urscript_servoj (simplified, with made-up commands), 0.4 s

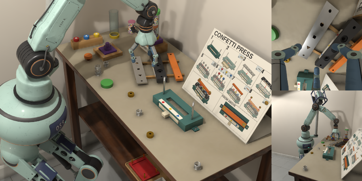R joints -51 22 103 -11 48 28, 290 374 870, 0 0 -100, 87 49 0, 93, tips 0 -55 146, 47 27 147, -47 27 147. Torso joints 174. Camera 811 -1180 1895, -28 76 -59, 94 34 0
servoj([-0.8875, 0.3895, 1.8019, -0.1948, 0.8362, 0.4919])
rq_move(87)
set_thumb([0.000, -0.055, 0.146])
set_index([0.047, 0.027, 0.147])
set_middle([-0.047, 0.027, 0.147])
set_torso([0.174])

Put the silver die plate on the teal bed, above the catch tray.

servoj([-0.9020, 0.4018, 1.8155, -0.2015, 0.8136, 0.5232])
set_thumb([0.000, -0.054, 0.147])
set_index([0.048, 0.028, 0.147])
set_middle([-0.048, 0.028, 0.147])
